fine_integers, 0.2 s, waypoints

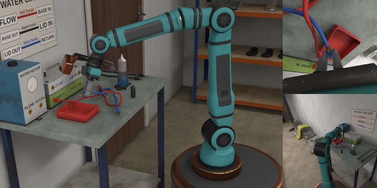R 669 224 89, 28 20 -94, -44 89 6, 14. Camera 280 1779 721, 9 -92 -38, -100 -8 -2
66899,22407,8892,-6271,27415,1880,1449

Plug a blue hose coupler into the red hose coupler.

69557,21821,9792,-3551,27776,1410,0
